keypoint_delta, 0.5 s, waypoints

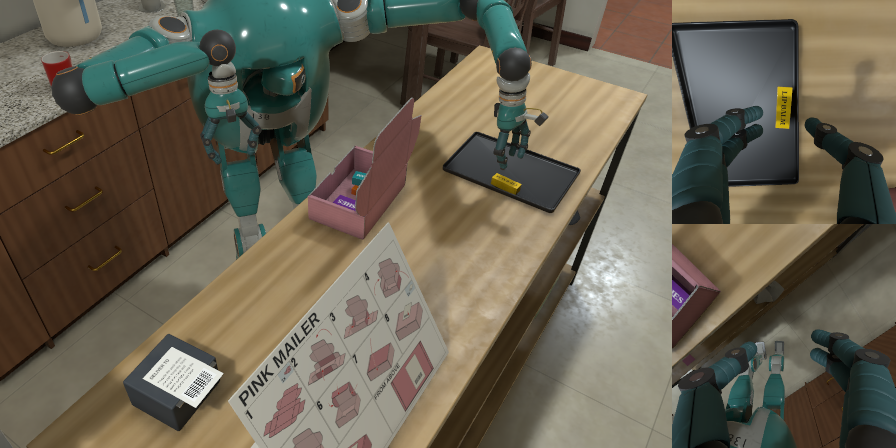R -226 826 1135, 5 99 -16, -94 -1 -34, 60, tips 0 -39 146, 12 38 147, -12 38 147. L 422 900 1217, 13 98 -12, -64 0 -77, 46, tips 0 32 145, 12 -31 146, -12 -31 147. Base. Camera 995, 0 68 74, 100 0 0

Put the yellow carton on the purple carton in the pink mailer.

R500500500504500501495500498t500500500i500500500m500500500 L507562500497500501501500499t500500501i500500500m500500500 B500500500
